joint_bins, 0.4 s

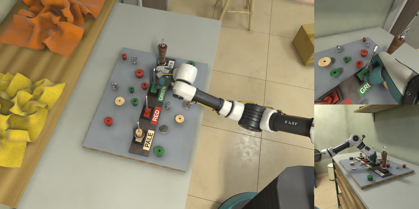R joints 41 29 71 3 -73 66, 624 -519 83, 38 16 -91, 38 -92 0, 6, tips 15 32 124, 15 61 125, 7 45 63, -10 43 56, -22 41 51. Torso joints 317. Base. Camera 563 229 1162, 3 -51 -86, -100 -7 0

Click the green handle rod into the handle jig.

153 110 94 87 113 120 0 128 128 128 128 128 128 128 128 128 128 128 128 128 128 128 128 128 128 128
